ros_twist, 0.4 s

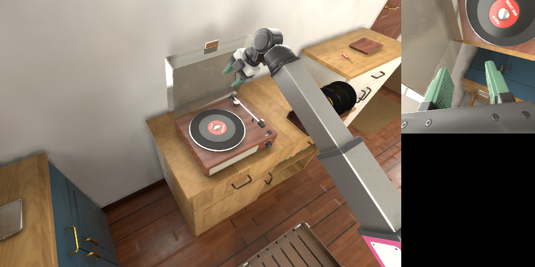R 916 71 372, 41 32 -85, -88 -10 -46, 49. Camera 401 499 828, 56 -31 -77, -49 -87 0

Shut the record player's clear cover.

twist: {linear: {x: 0.148, y: -0.007, z: 0.163}, angular: {x: 0.09, y: 0.33, z: -0.09}}
gripper: {position: 0.049}
